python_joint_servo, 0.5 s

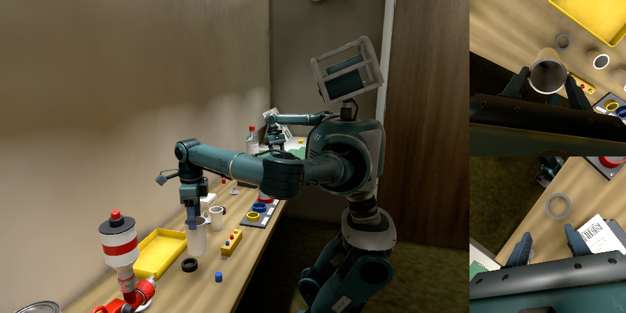R joints 97 84 -94 98 109 -103 -123, 346 -433 153, -24 25 -94, 66 75 3, 58. L joints 121 68 -116 98 -79 92 -138, 443 393 196, 0 1 -100, 26 -96 -1, 64. Torso joints 397. Base. Camera 66 1090 606, 32 -91 -28, -95 -32 -5
right.servo_j([1.695, 1.471, -1.649, 1.706, 1.899, -1.791, -2.146])
right.gripper.move(0.058)
left.servo_j([2.117, 1.190, -2.027, 1.703, -1.377, 1.604, -2.405])
left.gripper.move(0.064)
torso.move(0.397)
base.move(0.000, 0.000, 0.000)

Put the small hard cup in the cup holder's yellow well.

right.servo_j([1.610, 1.403, -1.676, 1.202, 1.882, -1.927, -2.521])
left.servo_j([2.119, 0.987, -1.960, 1.896, -1.267, 1.557, -2.029])
left.gripper.move(0.063)
